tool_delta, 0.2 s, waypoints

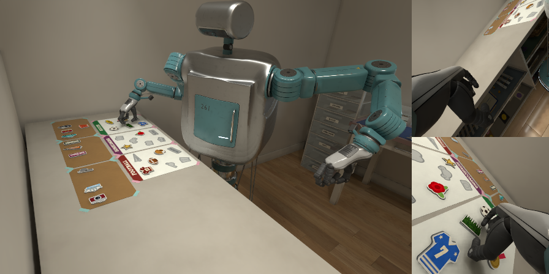R -391 527 1273, 0 100 0, -64 0 -77, 21, tips 17 22 107, 17 72 108, 6 44 68. L 388 403 595, 0 100 0, 94 0 33, 28, tips 16 -17 107, 16 -76 107, 6 -44 75. Base. Camera 535, 3 41 91, 100 -7 0

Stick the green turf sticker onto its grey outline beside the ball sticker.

R501486506500500500501t500500500i500500500m500500506 L500500500500500500501t500500499i500500500m500500500
